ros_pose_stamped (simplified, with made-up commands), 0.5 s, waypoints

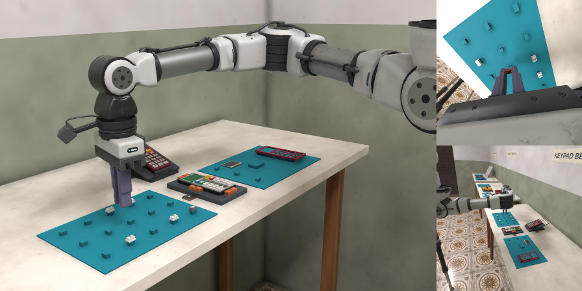R 700 263 59, 1 0 -100, 97 -24 1, 12. Base. Camera 75 740 386, 61 -74 -29, -77 -64 -1
pose: {position: {x: 0.7000, y: 0.2627, z: 0.0587}, orientation: {x: 0.789, y: 0.614, z: 0.002, w: 0.003}}
gripper: {position: 0.0123}
base: {forward: 0.0000, left: 0.0000, turn_left: 0.000}

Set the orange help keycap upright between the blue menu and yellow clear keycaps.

pose: {position: {x: 0.7056, y: 0.1151, z: 0.0731}, orientation: {x: 0.973, y: 0.231, z: -0.002, w: 0.001}}
gripper: {position: 0.0103}
base: {forward: -0.0005, left: -0.0002, turn_left: 0.000}
